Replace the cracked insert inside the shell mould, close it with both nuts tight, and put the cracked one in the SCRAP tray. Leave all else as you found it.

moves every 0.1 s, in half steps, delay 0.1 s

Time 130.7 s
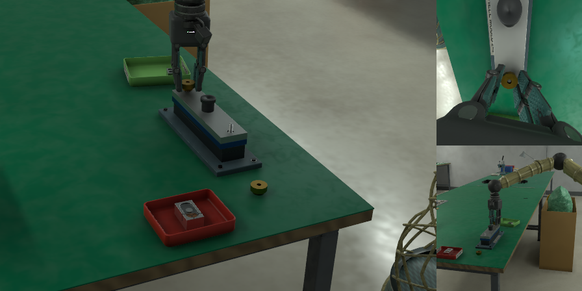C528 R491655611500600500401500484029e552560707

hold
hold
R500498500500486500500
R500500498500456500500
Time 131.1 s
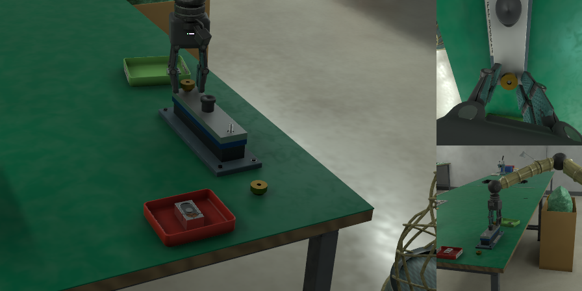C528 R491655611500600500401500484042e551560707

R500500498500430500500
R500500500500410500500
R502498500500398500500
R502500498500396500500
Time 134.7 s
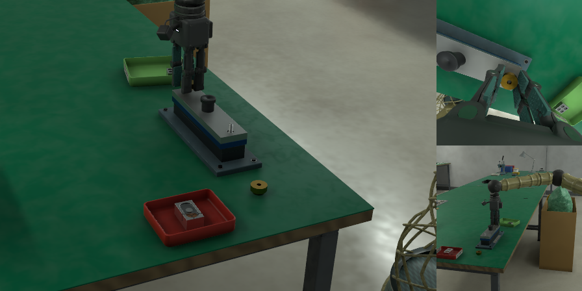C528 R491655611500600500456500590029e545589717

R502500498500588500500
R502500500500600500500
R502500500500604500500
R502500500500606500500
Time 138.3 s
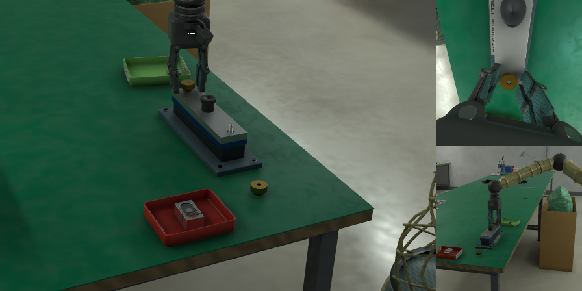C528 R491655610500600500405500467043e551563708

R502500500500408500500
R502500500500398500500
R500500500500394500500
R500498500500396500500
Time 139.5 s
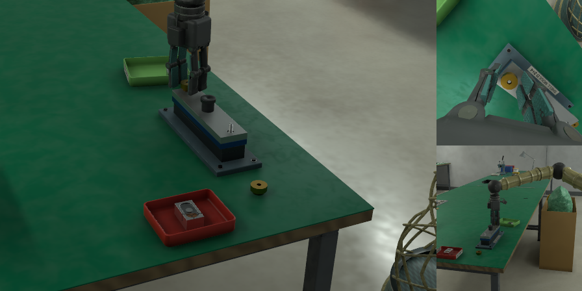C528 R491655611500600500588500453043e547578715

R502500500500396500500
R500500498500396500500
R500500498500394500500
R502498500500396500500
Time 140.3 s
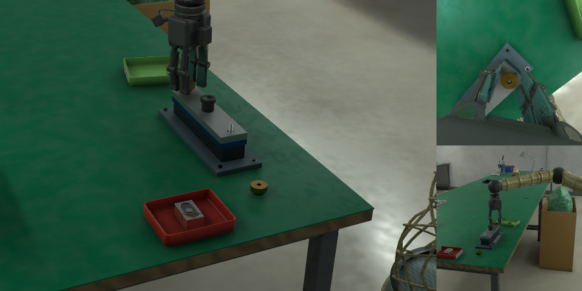C528 R491655611500600500546500589043e545586717

R502498498500394500500
R502498500500396500500
R500500498500404500500
R500500500500416500500e496516498
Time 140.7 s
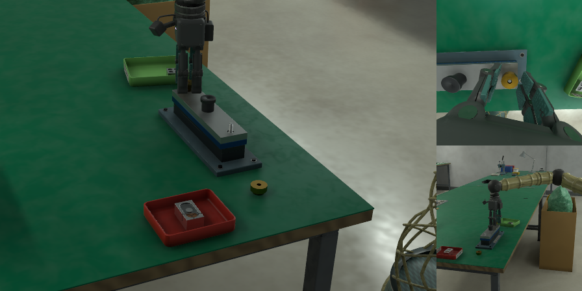C528 R491655611500600500479500598043e545588717

R500500500500440500500
R502500500500472500500
hold
hold
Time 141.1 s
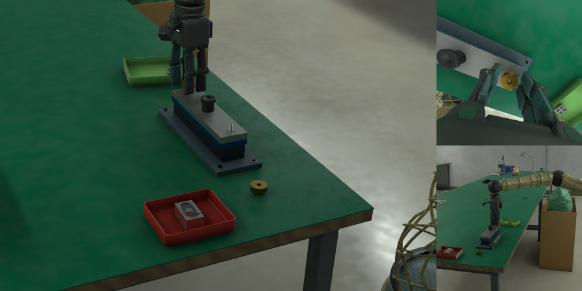C528 R491655611500600500445500584043e545590717

R500500498500502500460
R500500498500500500460
R500500500500500500462
hold
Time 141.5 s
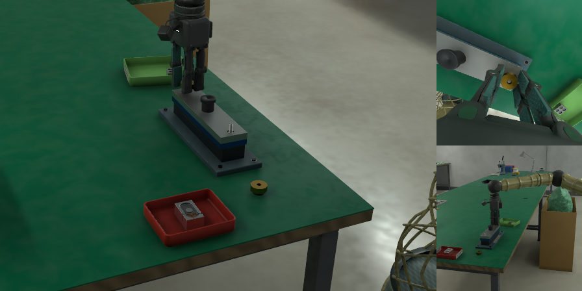C528 R491655611500600500445500584029e545590717

R502498498500516500500
R502500498500546500500
R502500498500572500500
R502500498500590500500
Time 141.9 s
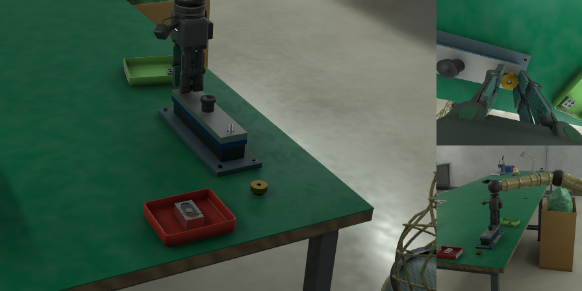C528 R491655611500600500466500594029e545590717

R502500498500600500500
R502500500500604500500e502488498
R502500500500604500500
R502500500500606500500
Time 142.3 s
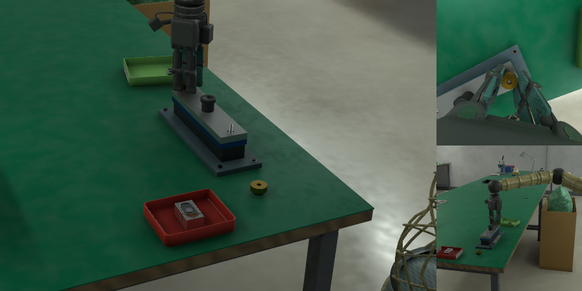C528 R491655611500600500548500588029e546586717

R502500498500606500500e502488496
R502500498500606500500
R502500500500606500500
R502500500500606500500
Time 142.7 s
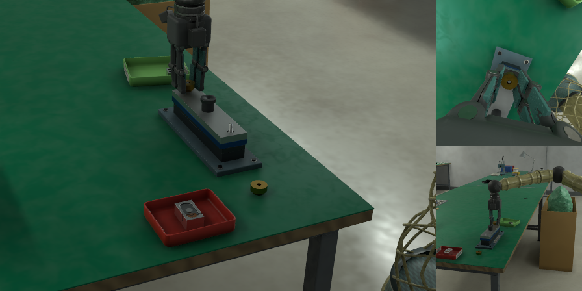C528 R491655611500600500596500528029e546582716

R502500500500606500500
R502500500500606500500e502486496
R502500500500604500500
R502500500500606500500
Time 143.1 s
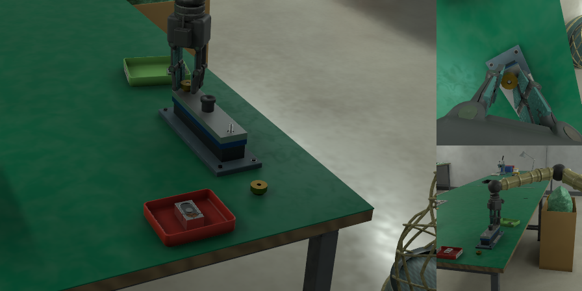C528 R491655611500600500592500460029e547580715

R502500500500606500500
R502500500500606500500
R502500500500606500500
R502500500500604500500e503482492
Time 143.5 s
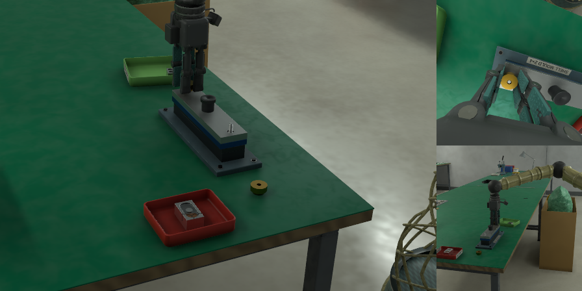C528 R491655611500600500526500403029e548573713

R502500500500606500500
R502500500500606500500
R500500500500604500500
R500500500500604500500
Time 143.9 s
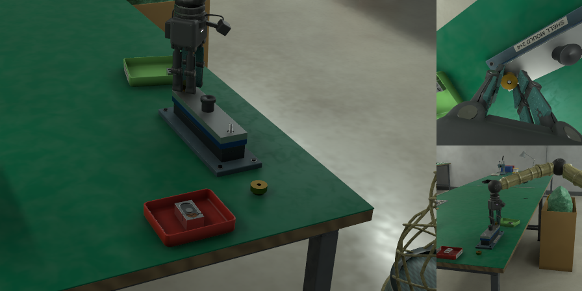C528 R491655611500600500458500409029e549570712

R500500500500606500500
R500500500500600500500
R500500500500588500500e505482490
R500500500500566500500
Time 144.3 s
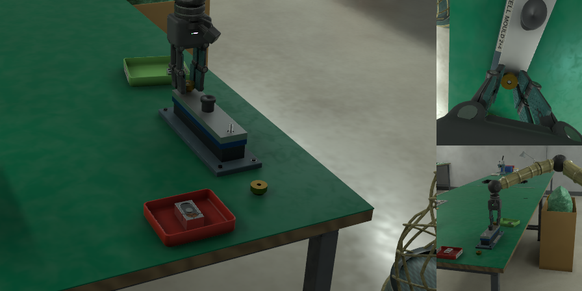C528 R491655611500600500405500470029e551563708

R500500500500534500500
R500500500500510500500
hold
hold
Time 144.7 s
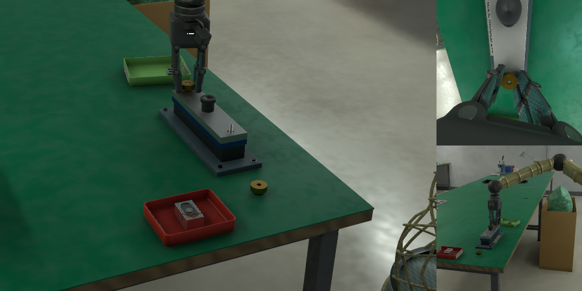C528 R491655611500600500401500485029e551562708

R500500500500500500514
hold
hold
hold
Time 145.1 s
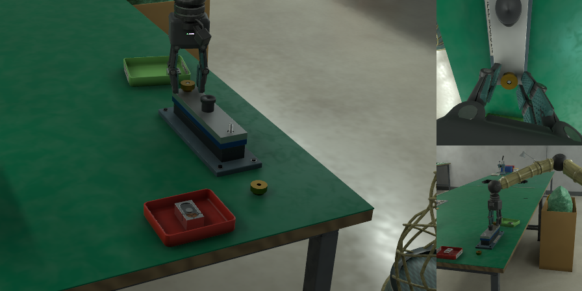C528 R491656611500600500401500485043e551562708

R502500498500488500500
R502500498500460500500
R500500500500432500500
R500500500500410500500
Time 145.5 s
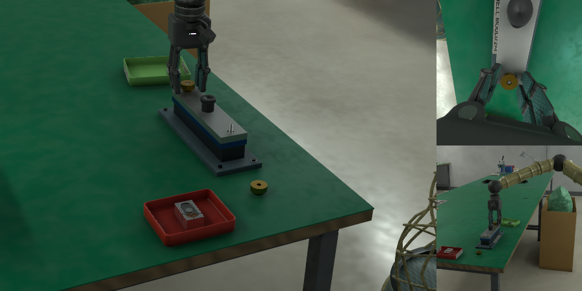C528 R491655611500600500406500465043e551563708

R500500500500400500500
R500500500500396500500
R502498500500394500500
R502500500500394500500
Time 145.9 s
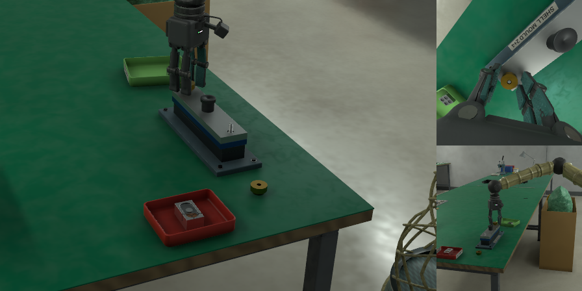C528 R491655611500600500455500411043e549568711

R500500498500394500500e491534511
R500500498500396500500
R500500500500396500500
R502500500500396500500
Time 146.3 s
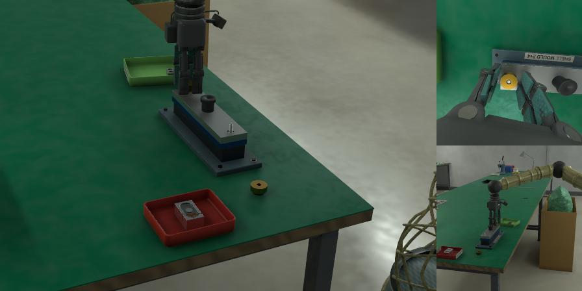C528 R491656611500600500542500409043e548575714

R502500500500396500500
R500500500500396500500
R500500500500396500500
R500500498500394500500
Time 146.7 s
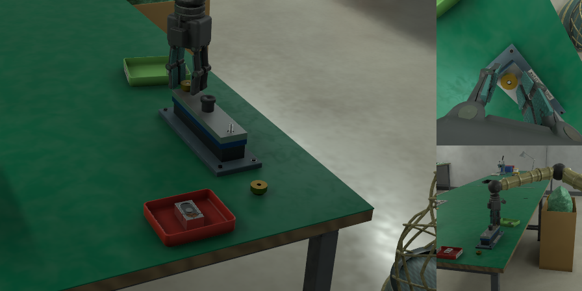C528 R491656611500600500594500466043e547579715

R502498498500394500500e494526504
R502500500500396500500
R500500500500396500500
R500498500500394500500
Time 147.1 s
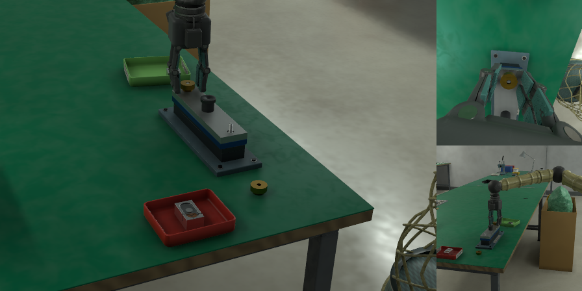C528 R491656611500600500594500534043e546583716

R500500500500394500500
R500500500500394500500
R500500498500396500500
R502500498502398500500
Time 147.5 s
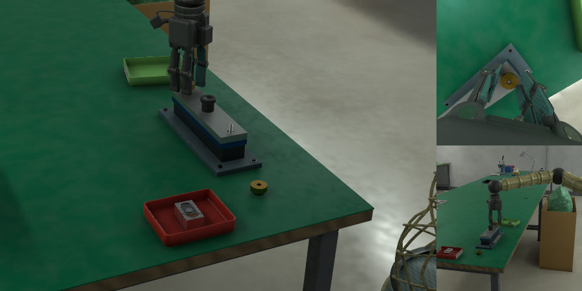C528 R491655611500600500532500595043e545587717

R502500500502398500500e496518500
R502500500500402500500
R500500500500414500500
R500498498500430500500
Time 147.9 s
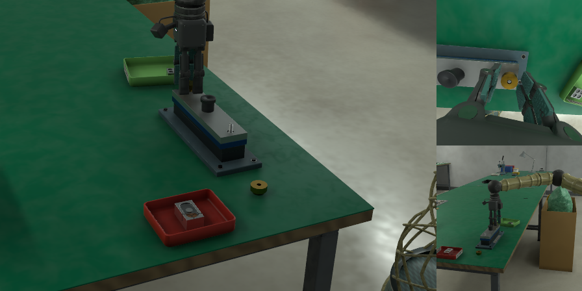C528 R491656611500600500462500592043e545590717

R502500498500460500500
R500500500500486500500
R500500500
R500500498500500500460
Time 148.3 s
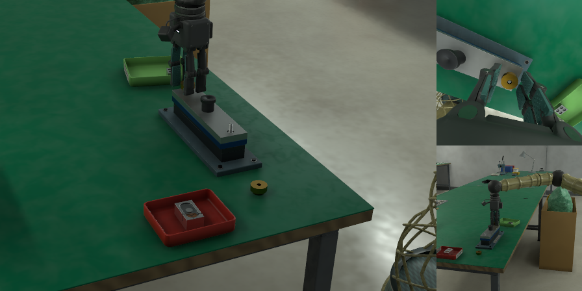C528 R491655611500600500445500584043e545590717

R502500498500500500460
R502500500500502500460
R502500500500500500471
R502498500500506500500
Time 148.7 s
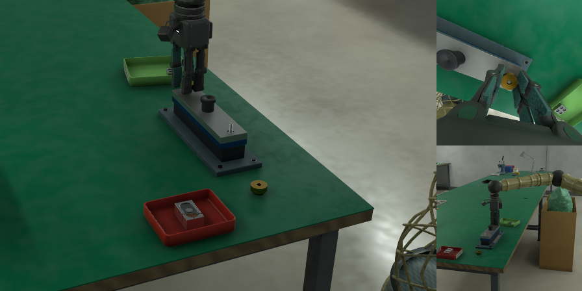C528 R491656611500600500446500584028e545590717

R502500500500534500500
R502500498500564500500
R502500498500584500500e500496496
R502500498500596500500
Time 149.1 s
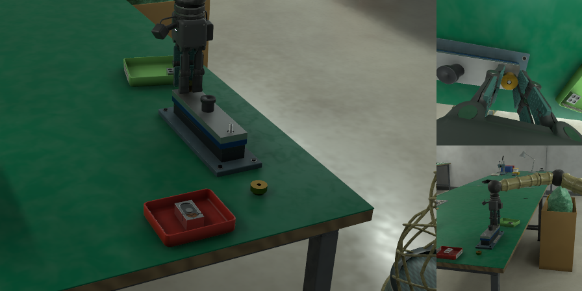C528 R491656611500600500484500599028e545589717

R502500500500602500500
R502500500500604500500
R502500500500606500500
R502500500500606500500
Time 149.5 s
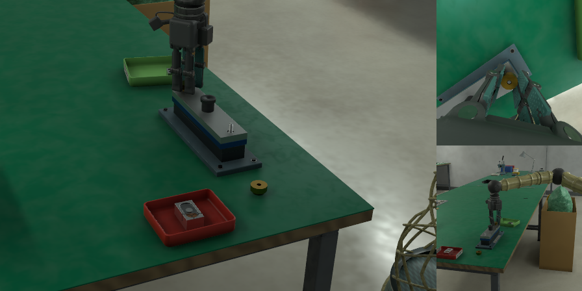C528 R491656611500600500558500582028e545586716

R502500498500606500500e502490498
R502500498500606500500
R502500498500604500500
R502500500500606500500
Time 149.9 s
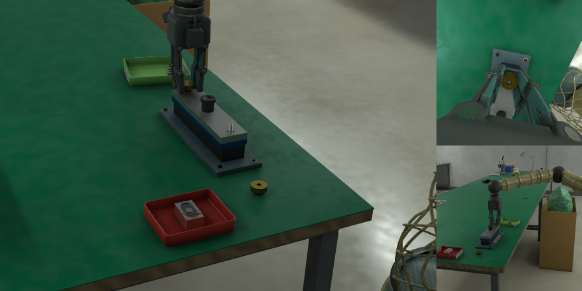C528 R491656611500600500597500525028e546584716

R502500500500606500500
R502500500500604500500
R502500498500604500500e502486494
R502500498500606500500
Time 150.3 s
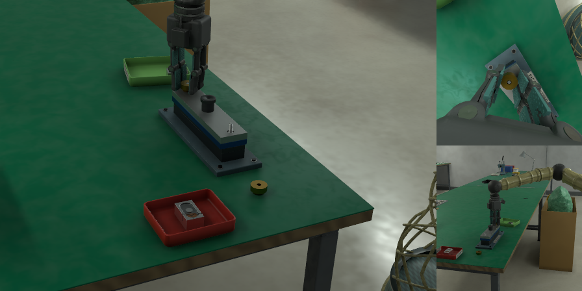C528 R491656611500600500581500441028e547578715

R500500498500606500500
R500500498500604500500
R500500498500604500500
R500500500500604500500e503482492
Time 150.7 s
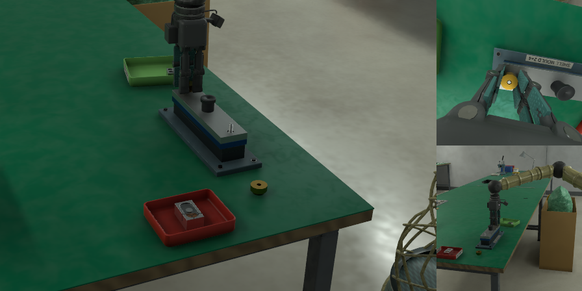C528 R491656611500600499524500403028e548575714

R500500500500606500500
R500500500500604500500
R500500500500604500500
R500500498500606500500
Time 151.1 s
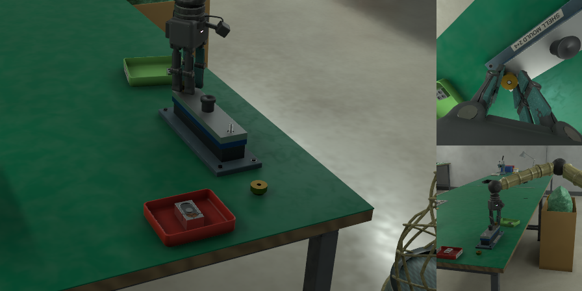C528 R491656611500600500440499420028e549568711

R500500498502604500500
R500500500500594500500e505480488
R500500500500578500500
R500500500500546500500
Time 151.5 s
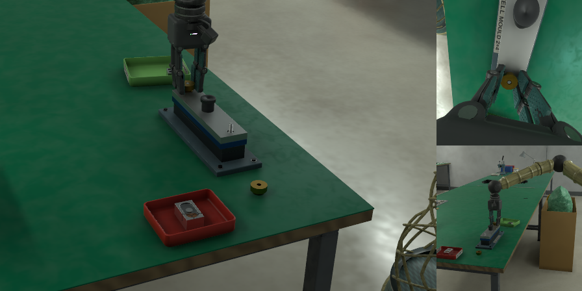C528 R491656611500600500404499471028e550564709

R500500500500516500500
hold
hold
R500500500500500500514
hold
